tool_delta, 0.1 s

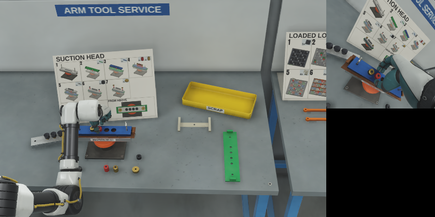R -315 1253 1178, 0 100 1, 5 -1 100, 28, tips 16 25 124, 24 68 125, 6 68 125, -10 40 66, -22 39 59. Base. Camera 1379, -3 70 71, 100 5 0

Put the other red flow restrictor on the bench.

R500500504500500500494t499503500i500496500m500495500r500500500l500500500 B500500500
